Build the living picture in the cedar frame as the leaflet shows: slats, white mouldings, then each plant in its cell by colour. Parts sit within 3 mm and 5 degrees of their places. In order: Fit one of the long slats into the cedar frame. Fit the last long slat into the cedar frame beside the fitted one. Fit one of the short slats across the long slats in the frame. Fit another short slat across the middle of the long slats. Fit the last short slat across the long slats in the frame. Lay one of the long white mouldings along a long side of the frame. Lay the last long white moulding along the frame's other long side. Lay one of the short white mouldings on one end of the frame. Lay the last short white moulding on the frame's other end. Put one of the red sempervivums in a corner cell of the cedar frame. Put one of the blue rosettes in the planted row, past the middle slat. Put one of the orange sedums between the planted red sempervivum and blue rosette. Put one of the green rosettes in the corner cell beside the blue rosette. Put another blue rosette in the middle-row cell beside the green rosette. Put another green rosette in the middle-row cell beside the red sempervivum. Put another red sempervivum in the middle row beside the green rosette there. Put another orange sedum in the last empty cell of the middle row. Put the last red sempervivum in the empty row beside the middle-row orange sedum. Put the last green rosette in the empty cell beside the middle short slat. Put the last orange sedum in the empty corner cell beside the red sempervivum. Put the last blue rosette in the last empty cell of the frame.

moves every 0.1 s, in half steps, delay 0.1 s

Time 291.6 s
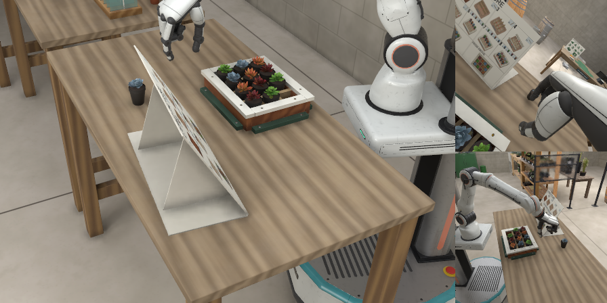C537 R471694624502600499417501444042t521523677i521610678m509562605r486557594l470556584e593604624

R423504475501526504500
R425502474501526504500
R427504473501524504500
R427508475501524504500
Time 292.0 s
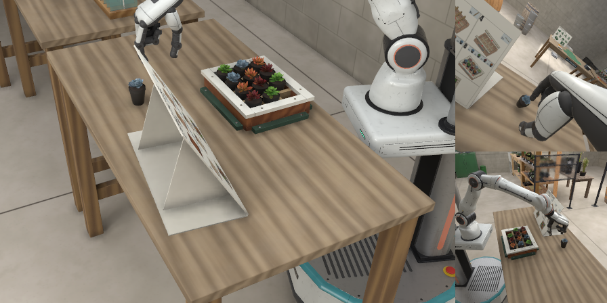C537 R454695618502600499408502461042t521523677i521610678m509562605r486557594l470555584e584609622

R432516476501524504500
R446532481501518504500
R461544486501512504500
R478540493501508504500
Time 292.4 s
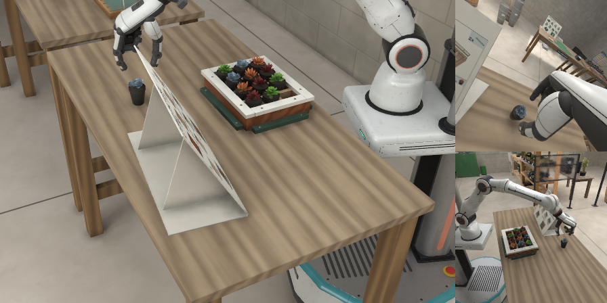C537 R441700613502600499403502475042t521523677i521610678m509562605r486557594l470555584e574616619

R493526498
hold
R503504501
hold
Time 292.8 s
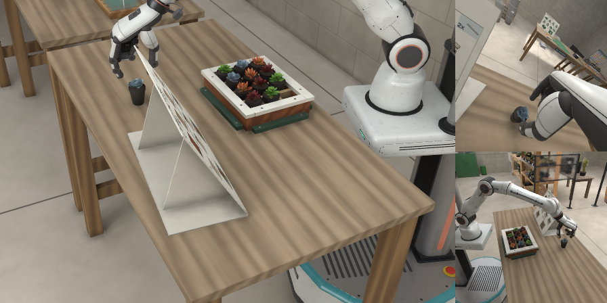C537 R439705613501600500402501478042t521523677i521610678m509562605r486557594l470555584e571618619

hold
R503516501498500501500t500506500i500494500
R503532501
R503542501t500506500i500494500
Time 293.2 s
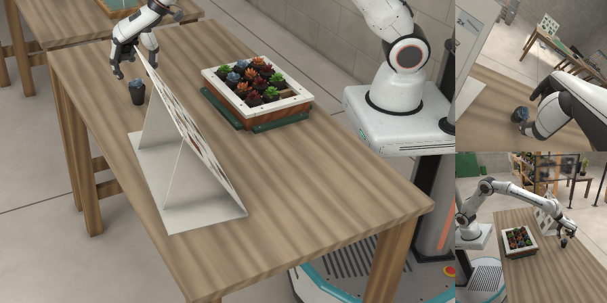C537 R439707613500600499402500478038t521525677i521607678m509562605r486557594l470555584e571619619

R502534499t500505500i500494500
R503524501t500504500i500494500
R503514501t500504500i500494500
Rt501500500i500498500
